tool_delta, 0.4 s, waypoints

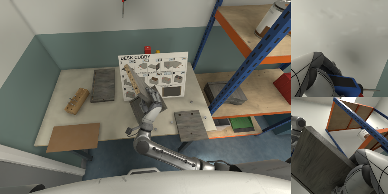R 3 517 376, -30 -5 95, 81 -55 22, 11, tips 16 33 134, 24 61 135, 7 60 135, -12 58 132. L -81 190 677, -62 75 22, -13 18 -98, 35, tips 14 -24 133, 23 -75 136, 6 -75 136, -12 -72 131. Base. Head -5 56. Camera 1585, 0 83 56, 100 0 0

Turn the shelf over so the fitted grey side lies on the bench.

R488466509502497529489t511558461i495465479m498486493r501493497 L500500499500500500485t511441467i498537484m499522491r500509497 B500500500
